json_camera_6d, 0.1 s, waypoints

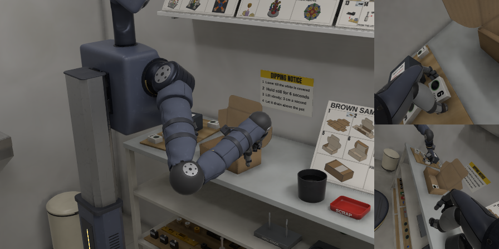R 203 118 1679, 4 87 48, -8 -48 87, 12, tips 16 28 125, 15 66 125, 7 44 74, -10 40 66, -21 39 60. L 3 64 2236, 5 93 36, -67 29 -68, 73, tips 15 -3 125, 24 -91 126, 6 -91 125, -10 -40 66, -21 -39 60. Base. Camera 878, -4 -93 -36
{"right": {"position": [0.203, 0.118, 1.679], "rotation": [-0.996, 0.077, -0.047, -0.078, -0.478, 0.875], "gripper": 0.012, "thumb": [0.016, 0.028, 0.125], "index": [0.015, 0.066, 0.125], "middle": [0.007, 0.044, 0.074], "ring": [-0.010, 0.040, 0.066], "little": [-0.021, 0.039, 0.060]}, "left": {"position": [0.003, 0.064, 2.236], "rotation": [0.743, 0.206, -0.636, -0.667, 0.293, -0.685], "gripper": 0.073, "thumb": [0.015, -0.003, 0.125], "index": [0.024, -0.091, 0.126], "middle": [0.006, -0.091, 0.125], "ring": [-0.010, -0.040, 0.066], "little": [-0.021, -0.039, 0.060]}, "base": [0.000, 0.000, 0.000]}

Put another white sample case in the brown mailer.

{"right": {"position": [0.203, 0.118, 1.679], "rotation": [-0.996, 0.079, -0.046, -0.078, -0.477, 0.875], "gripper": 0.013, "thumb": [0.015, 0.028, 0.125], "index": [0.015, 0.066, 0.125], "middle": [0.006, 0.044, 0.074], "ring": [-0.010, 0.040, 0.066], "little": [-0.021, 0.040, 0.059]}, "left": {"position": [0.003, 0.064, 2.235], "rotation": [0.732, 0.210, -0.648, -0.679, 0.289, -0.674], "gripper": 0.058, "thumb": [0.015, -0.009, 0.125], "index": [0.024, -0.083, 0.126], "middle": [0.006, -0.081, 0.125], "ring": [-0.010, -0.040, 0.065], "little": [-0.021, -0.039, 0.059]}, "base": [0.000, 0.000, -0.001]}
